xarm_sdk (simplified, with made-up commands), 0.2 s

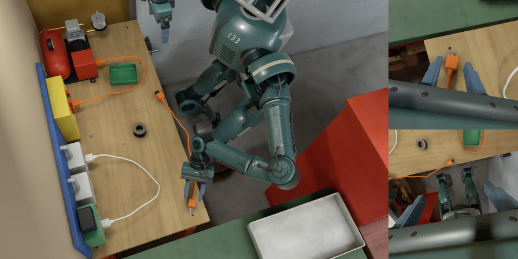R 351 -34 1180, 0 0 -100, 0 -100 0, 110. L 369 437 805, 33 62 -71, 88 -48 -2, 41. Base. Camera 612 732 2099, -24 -38 -90, -93 35 10
right.set_servo_cartesian([350.9, -33.7, 1179.7, -180.0, 0.0, -0.1])
right.set_gripper_position(850)
left.set_servo_cartesian([369.5, 437.2, 805.0, -178.5, -44.5, 60.0])
left.set_gripper_position(319)
base.move(0.0, 0.0, 0.0)

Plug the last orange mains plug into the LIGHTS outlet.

left.set_servo_cartesian([372.5, 445.1, 790.4, -178.5, -44.4, 60.0])
base.move(0.2, 0.0, 0.0)
